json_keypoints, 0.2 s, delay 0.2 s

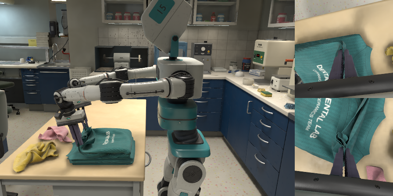R 547 -59 906, -28 22 -93, 93 31 -20, 6. L 531 148 906, -22 -10 -97, 98 -6 -21, 5. Base. Camera 222 1250 1442, -2 -96 -26, -100 2 2
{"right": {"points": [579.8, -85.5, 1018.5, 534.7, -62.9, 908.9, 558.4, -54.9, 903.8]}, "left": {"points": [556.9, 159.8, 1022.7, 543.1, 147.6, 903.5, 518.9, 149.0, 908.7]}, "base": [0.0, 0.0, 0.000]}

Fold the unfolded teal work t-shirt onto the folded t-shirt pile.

{"right": {"points": [591.2, -85.5, 987.1, 549.0, -62.2, 876.7, 567.6, -56.0, 872.7]}, "left": {"points": [568.3, 160.5, 991.0, 552.4, 148.6, 872.3, 532.9, 149.7, 876.4]}}
